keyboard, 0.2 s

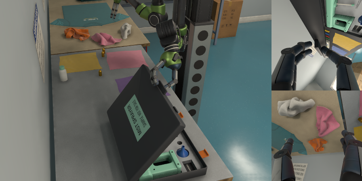R -154 641 2017, -24 94 24, -15 21 -97, 126, tips 0 -75 146, 12 74 147, -12 74 147. L 97 572 894, -40 53 -74, 85 52 -9, 24, tips 0 20 145, 12 -21 146, -12 -20 146. Base. Camera 884, 0 56 83, 100 0 0

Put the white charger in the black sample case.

L> a20 r11 s5 k1 e1 l2 x1
